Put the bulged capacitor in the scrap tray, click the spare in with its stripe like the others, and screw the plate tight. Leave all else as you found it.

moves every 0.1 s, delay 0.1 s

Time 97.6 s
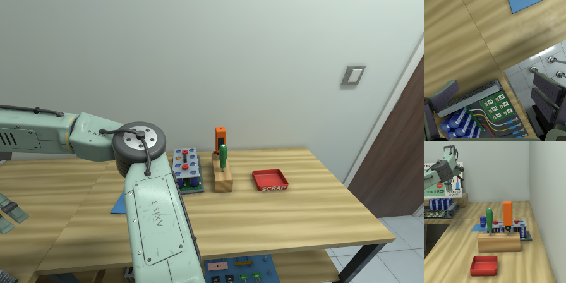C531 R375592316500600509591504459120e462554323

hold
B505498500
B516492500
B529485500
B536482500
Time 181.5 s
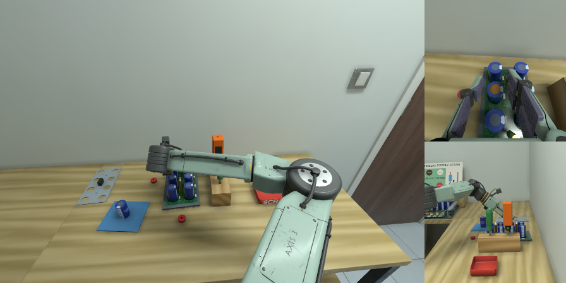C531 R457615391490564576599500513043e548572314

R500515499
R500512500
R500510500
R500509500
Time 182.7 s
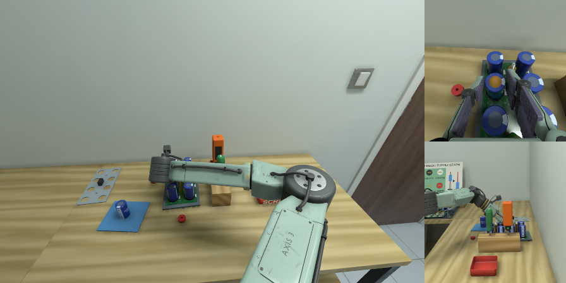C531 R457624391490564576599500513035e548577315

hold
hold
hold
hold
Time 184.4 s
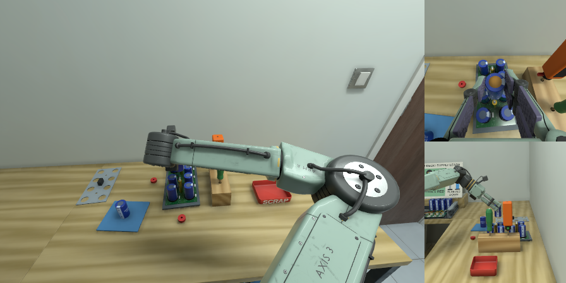C531 R471596372498565576600501503034e561560297

R541492462499509499500
R543493467499509499500
R547495472499509500500
R552497479499510500500
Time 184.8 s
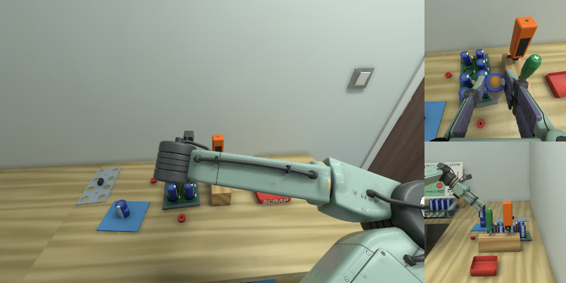C531 R487593357506565576600500492034e569559284

R554500487499510500500
R555503496500510500500e517516456
R556506504500510500500e513515460
R554507510500509500500
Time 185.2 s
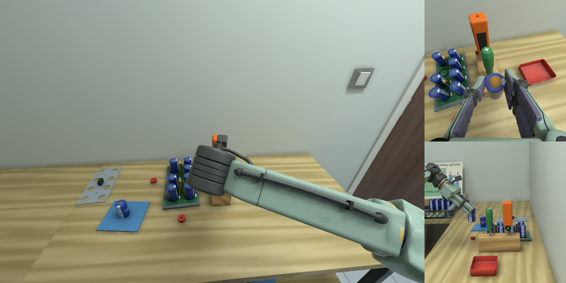C531 R510592351517566574597500478034e578566263

R554509516501509499500
R552510521501509499500
R550511524501508499500
R548514525501507500500e502512494
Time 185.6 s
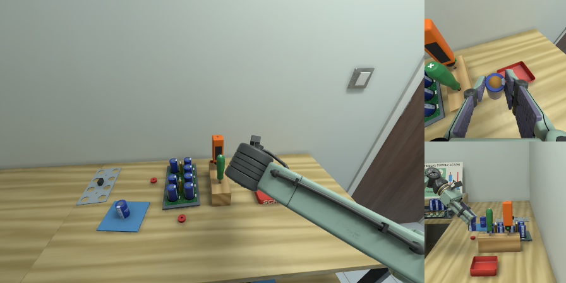C531 R532596357526565571594500465034e581573253

R545517525501507500500
R539526522501506499500
R526539515501504499500
R514537509
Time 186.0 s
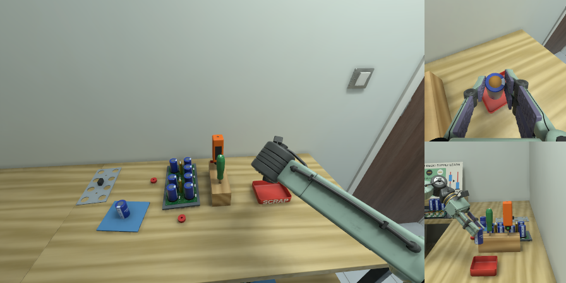C531 R554606368534565568590500456034e582582251

R505519504
hold
R499500499
hold
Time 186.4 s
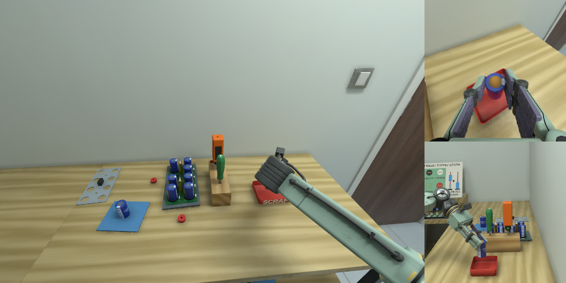C531 R556614369535564568589500455034e582585251

hold
R501510505
R503519509
R502522507
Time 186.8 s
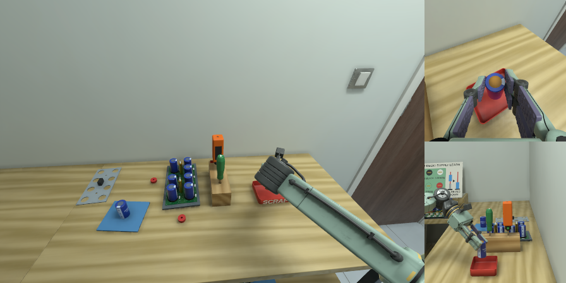C531 R556617371535564568589500455034e582588253

R500520501
R500516499
R500512500
R500508500
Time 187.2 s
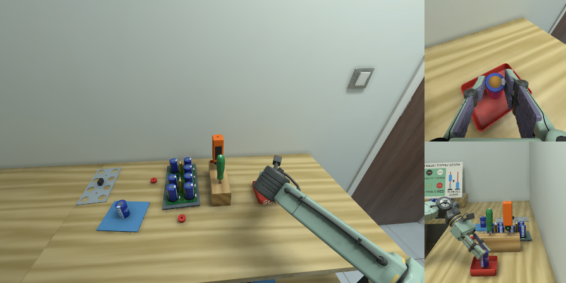C531 R557625372535564568589500455034e582592253

R500504500500500500518
hold
R500501500
hold
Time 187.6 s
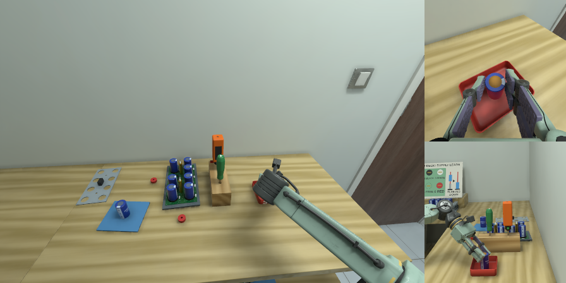C531 R557626372535564568589500455039e582593253

hold
hold
hold
R500499500
R500496500
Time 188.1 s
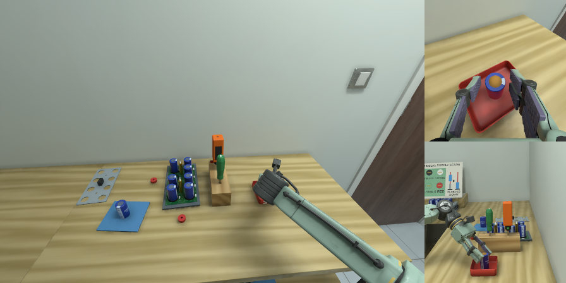C531 R557627372535564568589500455052e582593253

R500485500
R499472499500501501503
R493463496499502503500
R484462492499503505500
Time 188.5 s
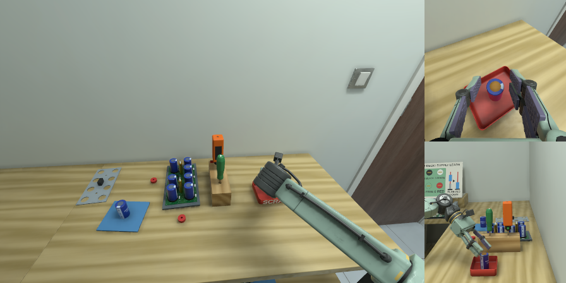C531 R556618371535565568589501454053e582589253

R470477485498507509500e498481512
R457492478497510512500
R453500476497511513500
R451501476496512514500
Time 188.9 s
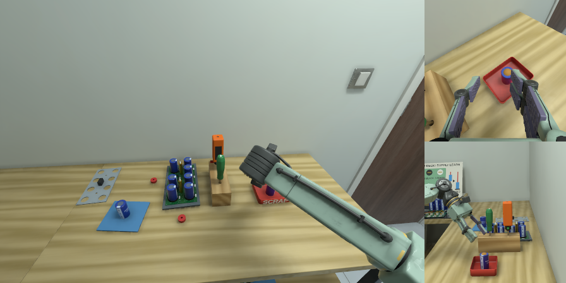C531 R542609364532571562582512444055e581582258

R451502477496512514500
R450502479496513514500e489490535
R448502480495513514500e486475534
R448501481495514513500e482463533
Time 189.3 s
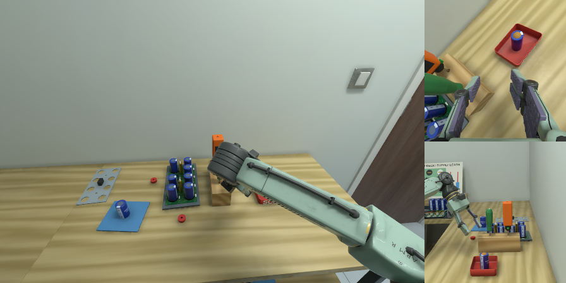C531 R520610355527580553566524429055e578580271

R448501482495514512500e478463534
R447501485494514512500e475475539
R447501488494515513500e472487542
R446501489494515512500e468492544
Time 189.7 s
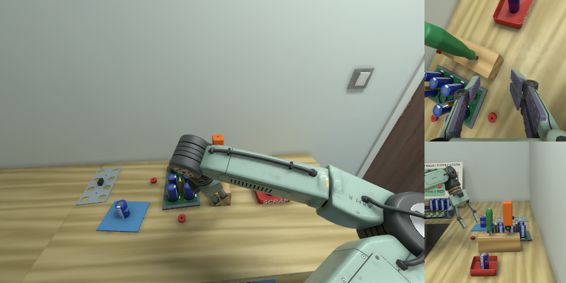C531 R495610347521589540542529414055e566565291

R445501492494515511500e465493543
R446501494494516510500e462494541
R447501497493516510500e461496537
R445501499493516510500e459496534
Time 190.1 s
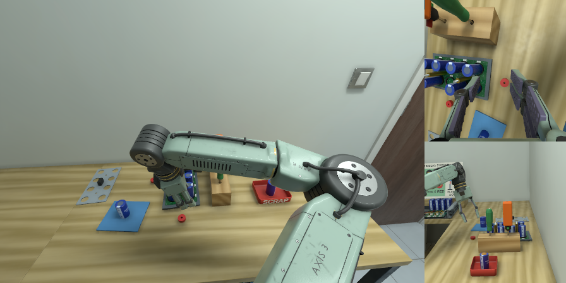C531 R474610345516594529519526405055e555562305

R445501501494515509500e458498531
R446500502494515508500e458500528
R446500504493516508500e456501525
R447501506493516507500e457502521
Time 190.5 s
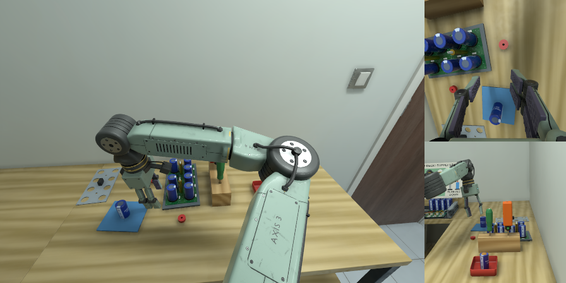C531 R450610346509598517493517402055e536561320

R447501507493515507500e457502518
R447501507493515506500
R453508507494514505500
R460515506495512504500
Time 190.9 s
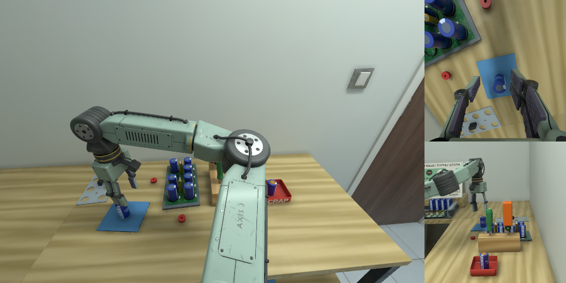C531 R428611349503600504469505405055e516562328

R477512504497507503500
R492505502
hold
hold
